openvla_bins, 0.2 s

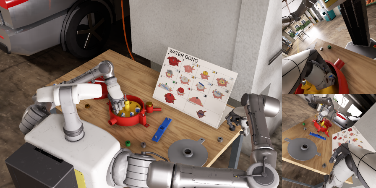R 417 160 1547, 3 78 62, -58 -49 65, 24, tips 15 23 122, 17 78 124, 7 47 80, -11 44 72. L -132 88 1856, 4 78 62, -50 -53 69, 4, tips 16 -35 135, 17 -63 136, 7 -48 72, -11 -45 64. Base. Camera 1273, -3 -78 -62

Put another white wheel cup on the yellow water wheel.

128 128 128 128 128 128 59 128 128 128 128 128 128 128 128 128 128 128 128 129 131 129 128 125 126 1 128 128 128 128 128 128 128 128 128 128 128 128 128 128 128
